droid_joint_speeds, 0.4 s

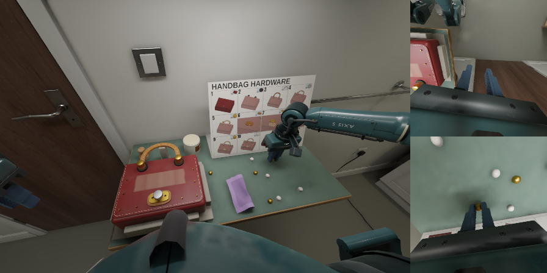R joints 89 69 -105 107 -95 75 -141, 417 -344 29, 0 -1 -100, -1 100 -1, 14. L joints 108 88 -96 131 -82 99 -146, 306 350 173, 0 1 -100, 16 99 1, 30. Torso joints 350. Base. Head -10 43. Camera 111 -15 483, 72 -13 -68, -18 -98 0

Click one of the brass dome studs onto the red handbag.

[0.13, -0.27, 0.06, 0.52, 0.02, 0.18, 0.77, 1.00, 0.00, 0.00, -0.01, 0.00, 0.00, 0.00, 0.00, 0.73, 0.001, 0.000, 0.000, 0.000, 0.00, 0.00]
